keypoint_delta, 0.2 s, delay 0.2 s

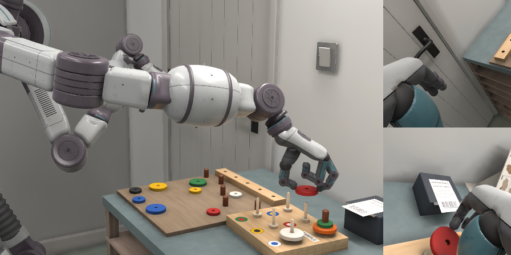R 291 454 1277, -1 100 -1, 96 1 -28, 30, tips 24 24 136, 24 92 136, 9 56 78. L -109 365 1925, 0 100 0, -100 0 -2, 119, tips 21 13 152, 30 -130 154, 6 -130 154. Base. Camera 571, 0 22 97, 100 0 0

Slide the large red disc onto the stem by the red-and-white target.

R501522501515501495486501503t501518494i503483494m500500500 L500500500
